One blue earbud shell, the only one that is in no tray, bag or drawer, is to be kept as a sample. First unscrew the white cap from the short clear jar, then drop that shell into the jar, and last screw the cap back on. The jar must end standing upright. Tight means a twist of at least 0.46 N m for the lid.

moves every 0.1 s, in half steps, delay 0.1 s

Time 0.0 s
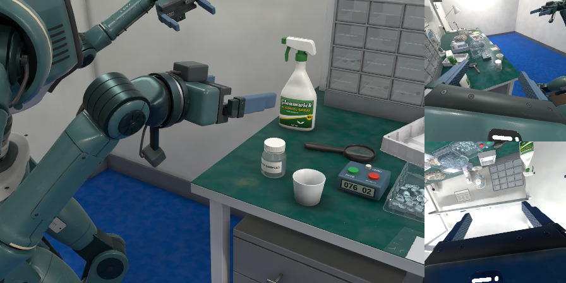C527 R511563416569518570429503570110e420605365 L488574581557523421418526449110e400597592

hold
R500506500 L500506500
R500520500e500518500 L500518500e500518500
R500536500e500536500 L500536500e500536500
R500546500e498544502 L500546500e500544500
R500548500e496544504 L500548500e498544498
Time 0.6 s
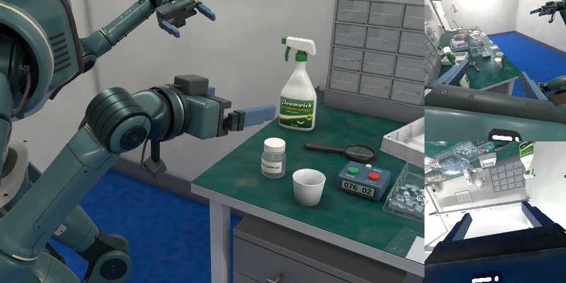C527 R511569416569518570429503570110e419609365 L488580581557523421418526449110e400601592

R500544500e498542502 L500544500e500542498
R500534500e504538498 L500536500e502538502
R500520500e509528493 L500520500e504528504
L500506500
hold
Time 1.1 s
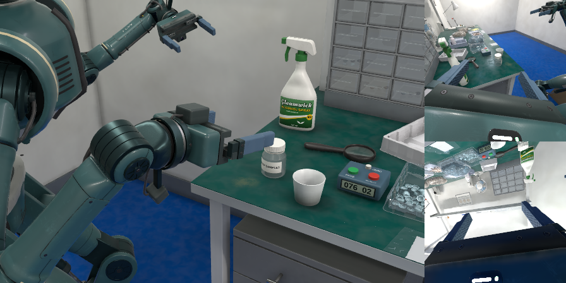C527 R511578416569518570429503570110e420620365 L489589581557523421418526449110e400612592

hold
hold
hold
R510518527505504518470 L509510487500498502486
R522534556509508539500 L518522469498494504500
R529542572512512549500 L525532458498492504500
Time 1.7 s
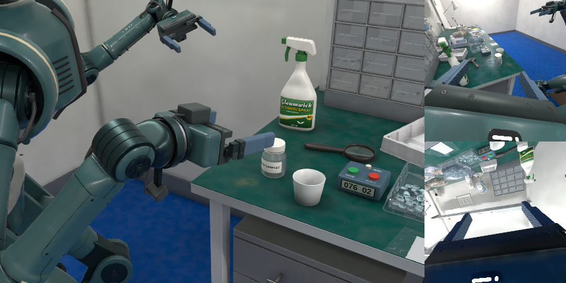C527 R511580418569521569430498571109e421619363 L489590580557523421418525448108e400613592

R528546578516518555500e574456478 L528538450498490504500
R528548580516522559500e591462493 L530542444496490506500
R526546578512524557500e603476518 L532544442496490506500
R526544576512528557500e607496546 L532542442498488506500
R524542576512530555500e603512570 L530542444496488506500
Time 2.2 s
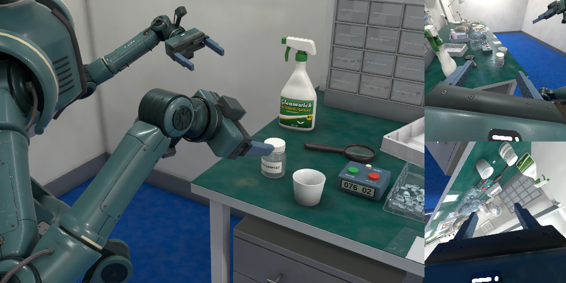C527 R519592440562547562455457578080e443609360 L497600566563524426422520440096e399620585

R522540578510532553500 L530542444496488506500
R520538578508534553500 L530544442496488504500
R518536574506536551500 L530542442496490504500
R517534571504540548500 L530542444496490506500
R517534571502542546500 L530542444496488506500
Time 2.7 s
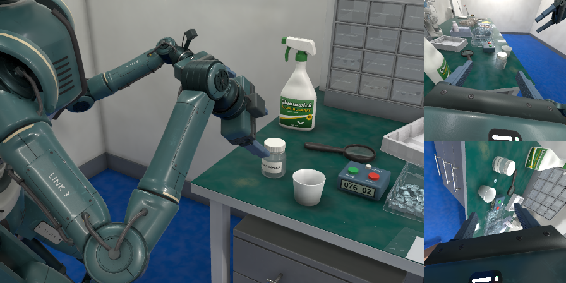C527 R525603460550571550508439579080e468612384 L506612549570525433429514431096e399627577

R515534571500544546500e549486592 L530544444496488504500e509526457
R513532569501546544500e549466572 L532542444496488504500e514526453
R515532567499548540500e548450560 L534542442496488506500e515522455
R513532565495550538500e544444559 L534542444496490506500e517520455
R513530565493550536500e535450573 L534542444496490504500
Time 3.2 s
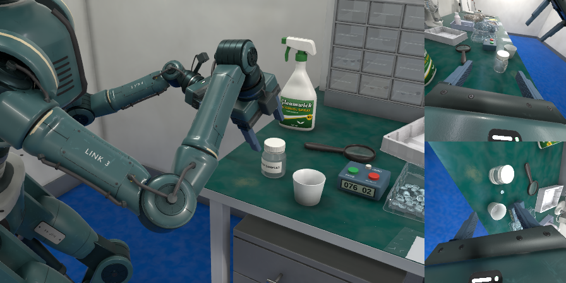C527 R530613480532589532563454563080e482605407 L515624533576525440436507423096e403634566

R513530563491552533500e526454582 L534542444496488504500
R511530565491552533500e517456588 L534540444496490504500
R511530565490554529500 L534538448496490504500
R511530563486554527500 L531534456496490502500
R508528555486546523500 L523526466498494502500
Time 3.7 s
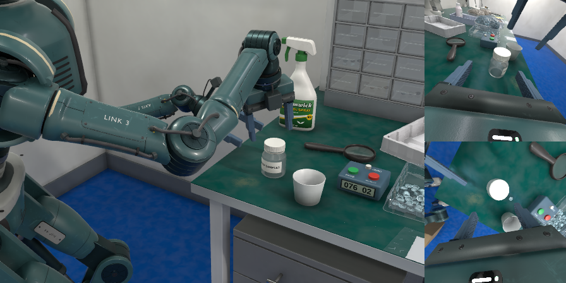C527 R533621498512599512596485524080e489592431 L525635518580526446444502417096e408638552

R507524545487538517500 L516518475498496502500
R504516528491524509500 L511510485
R501506514498510502500 L504506494
R502504504500504500500
L500500498
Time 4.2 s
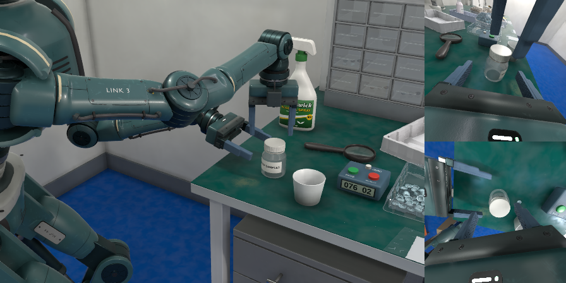C527 R534626508500600500600500495080e485581452 L529640512582526449447500415096e411639545

hold
hold
R500500500 L515506487500500500480
L532514476
L538518473
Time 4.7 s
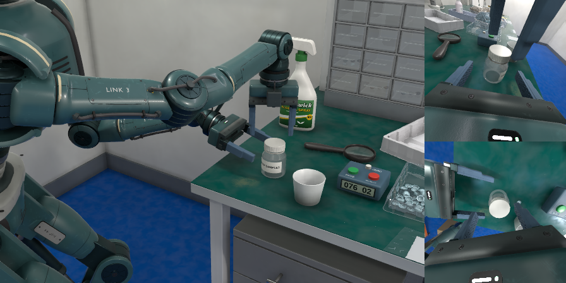C527 R535626508500600500600500494080e485581453 L532641510582526448447500415089e412639545

L536516475500498500500
L530514478
L523510484
L513506491
hold
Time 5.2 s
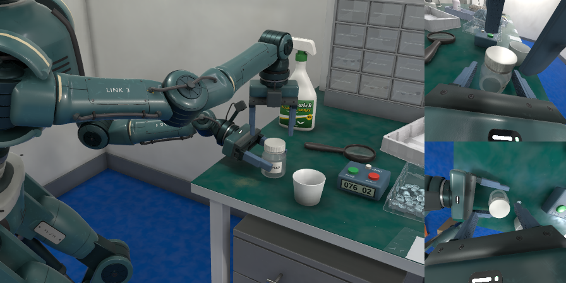C527 R535627508500600500600500494080e485581453 L540645504582525449447500415076e420638540

L500500500
hold
R500500500500500500488 L500500500500500500460
L500500500500500500460
L500500500500500500460
L500500500500500500460
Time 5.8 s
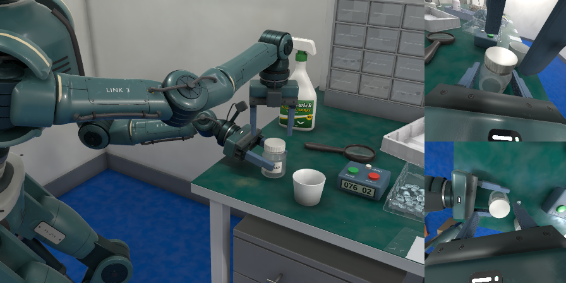C527 R535627508500600500600500494070e485581453 L540645504582525449447500415061e420637540

L500500500500500500490
L500500500500500500490
L496500502500500500490
L481498511
R498500502 L466496520
R483506509 L460498525
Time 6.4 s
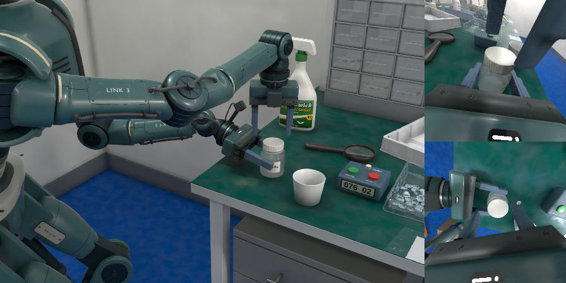C527 R535627508500600500600500494068e485581453 L537644505582526449447500415059e417638541

R471514516 L462502523
R471522516 L477504514
R477528512 L492502503
R487530507
R496524502
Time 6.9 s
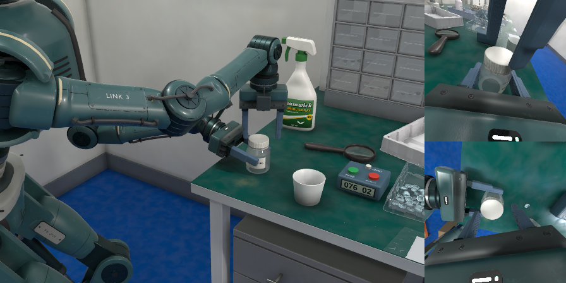C527 R529631512500600500600500494068e484586452 L531645509582525449447500415059e411639544

R498514500
R500506500
hold
hold
R500498500500500500460
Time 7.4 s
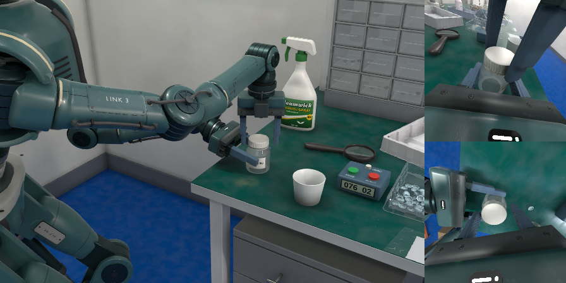C527 R528635512500600500600500494068e483588452 L531645509582525449447500415059e411639544

R500498500500500500460
R500500500500500500460
R500500500500500500460
R504500498500500500460
R504500500500500500490
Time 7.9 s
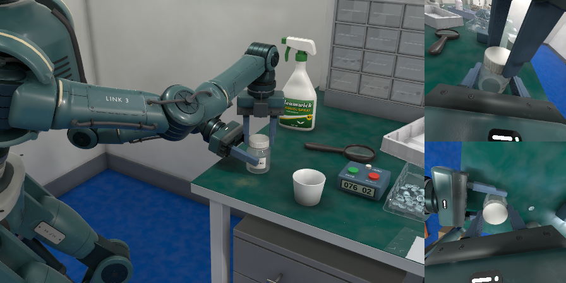C527 R528634512500600500600500495049e483588452 L531645509582526449447500415059e411639544

R504500500500498498490
R502500500500480498490
R500500500500458498500
R500500500502426500500
R500500498500400500500
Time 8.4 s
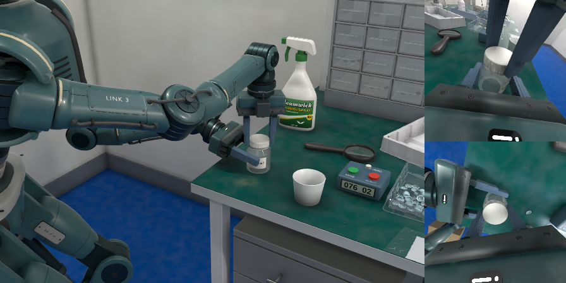C527 R528634512500600500599500515049e483588452 L531645509584525451450500414059e411640543

R500500498500390500500
R500500498502390500500
R500500500502392500500
R500500500500394500500
R500500500500394500500
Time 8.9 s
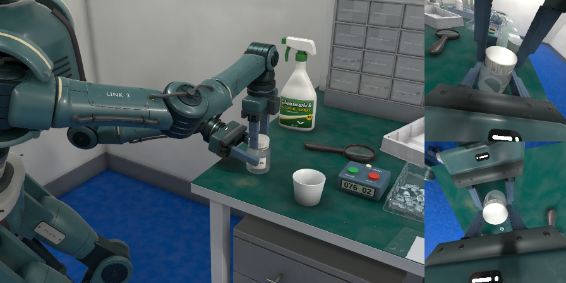C527 R527634512500600500539500592049e485585450 L531645509582526449448500415059e411639544

R502498498502394500500e504498496
R502498498502394502500
R502498498500394500500
R502498498500394500500
R502498498500394500500
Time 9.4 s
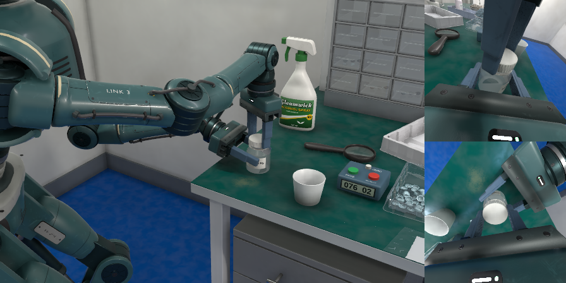C527 R527634512500600500442500582049e486584449 L531645509582526449447500415059e411639544

R502498498500394500500
R502498498500394500500
R502498498500394500500
R504498498500394500500
R504498498500392500500
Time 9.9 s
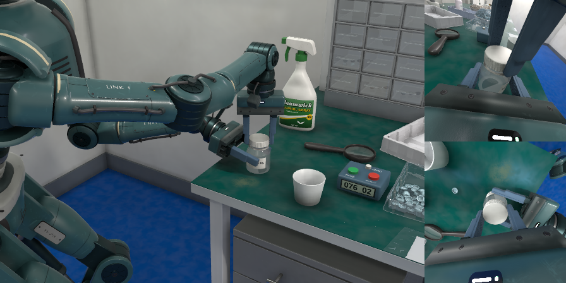C527 R527634512500600501400500493049e487581448 L531645509582526449447500415059e411639544

R504498498500394500500e500498504
R504498498500394500500
R504498498500394500500
R504498498500394498500
R504498500500398498500
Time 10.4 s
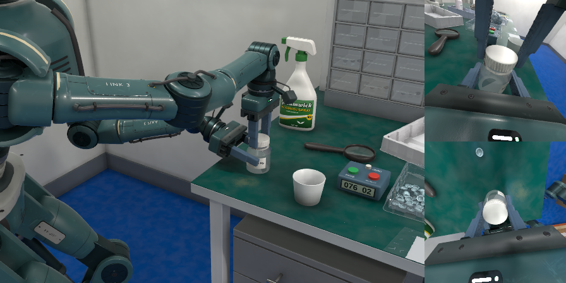C527 R528634512499600501454500411049e487580448 L531645509582526449447500415059e412639544

R504498500498416498500
R504498500500438498500
R504492500500462500500
R504484498500480500500
R502470500500492498500
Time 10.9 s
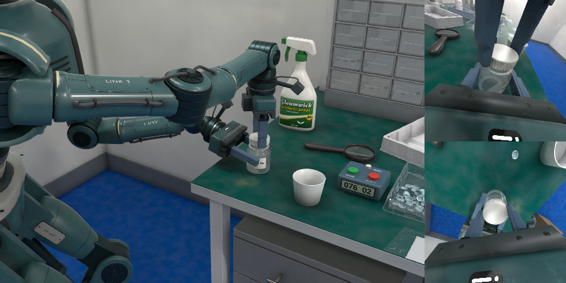C527 R528632512499600500515500401049e488578448 L531645509582526449447500415059e411639544

R502462500500498498500
R500472500
R500488500
hold
hold
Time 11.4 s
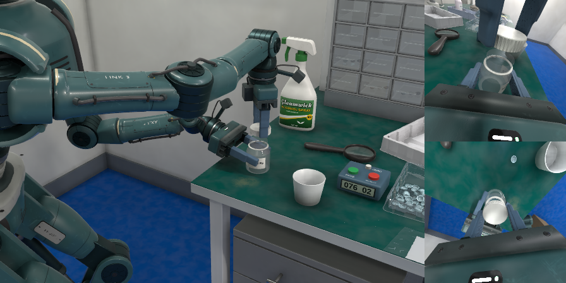C527 R528627512500600500516500401049e488575448 L531645509582525449447500415059e411639544

hold
L500500500500500502521
hold
hold
hold
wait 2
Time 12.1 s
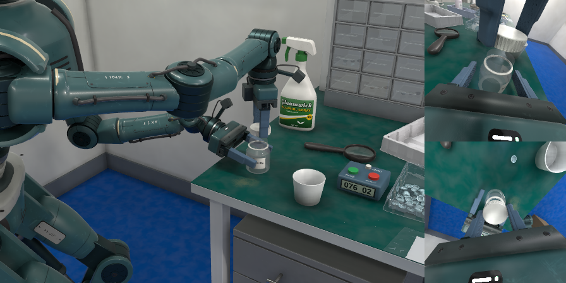C527 R528627512500600500515500401049e488575448 L531645509582526449447499415080e411639544

R511496489502500496500
R531490468507500490500
R552488448509500485500 L506496496506502506500
R565488437511500483500 L513488491514502521500
R570490429513500481500e514512419 L517484487521500534500e556488478
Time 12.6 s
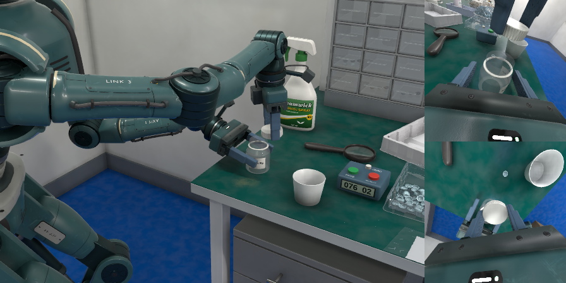C527 R536625503509599506516504401049e491575439 L532644509580531449446500416080e412639544

R570494425513500481500 L517484489523498538500e568482479
R572496425511500481500 L517488493523500538500e573474490
R572496427511500481500 L515492493523500538500
R570498427511500481500 L517496489523500536500e580456502
R570498427511502483500 L523502486523500536500e585444515
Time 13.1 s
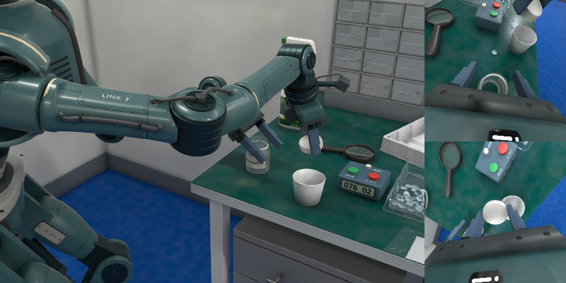C527 R556623483526595517517513402049e494577418 L536640506563567460447499415080e431633540

R565496433509502483500 L535512483523500536500e593428513
R557496442509500485500 L550522476521500536500e599410495
R537498459507500490500 L556524472518500529500e590406481
R515500483502500496500 L554520474513500519500e572414473
L539514483505500510500e546436477
